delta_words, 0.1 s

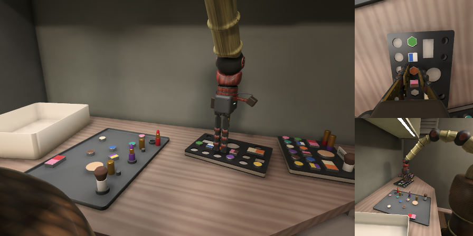R 163 308 661, 0 100 0, 50 0 87, 24. Base. Camera 350, 1 31 95, 100 -2 0

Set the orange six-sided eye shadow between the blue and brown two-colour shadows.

R left 1 down 1 open 15 B500500500
